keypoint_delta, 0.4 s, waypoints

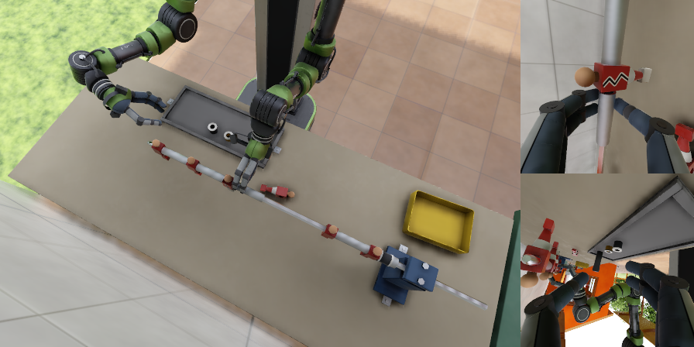R -325 756 480, 83 54 -11, -6 28 96, 52, tips 0 -35 145, 12 34 147, -12 34 147. L -57 758 244, -40 47 -79, 21 88 42, 17, tips 0 16 144, 12 -18 146, -12 -18 146. Base. Camera 889, -1 94 35, 100 1 0

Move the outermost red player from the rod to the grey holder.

R451550472490413437552388441t500499500i500500500m500500500 L500500500497488493504513505t500486495i500510497m500511496 B500500500
